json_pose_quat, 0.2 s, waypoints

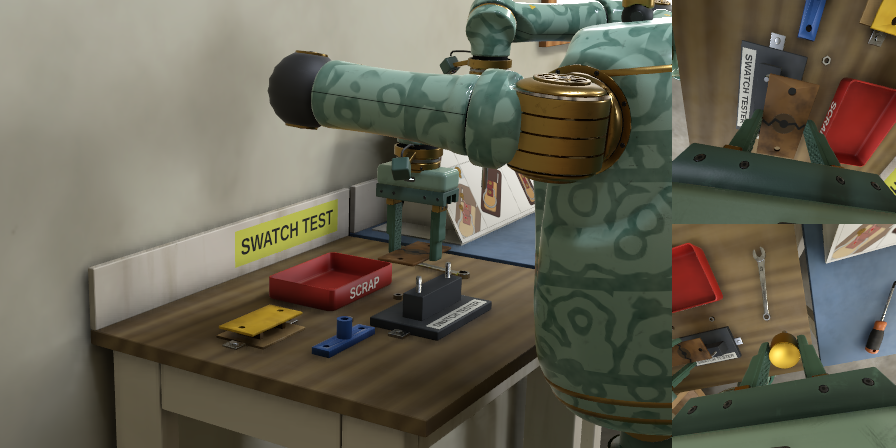R 405 -287 1061, 1 1 -100, 0 -100 -1, 37. L 385 -30 959, 0 1 -100, 100 0 0, 57. Base. Camera -387 1345 1387, 54 -81 -24, -83 -56 1
{"right": {"position": [0.405, -0.287, 1.061], "rotation": [0.003, -1.000, 0.000, -0.003], "gripper": 0.037}, "left": {"position": [0.385, -0.030, 0.959], "rotation": [0.003, -0.706, -0.708, -0.003], "gripper": 0.057}, "base": [0.000, 0.000, 0.000]}

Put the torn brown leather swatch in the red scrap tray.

{"right": {"position": [0.406, -0.287, 1.062], "gripper": 0.032}, "left": {"position": [0.436, -0.035, 0.951], "rotation": [0.000, -0.706, -0.708, -0.004], "gripper": 0.054}}
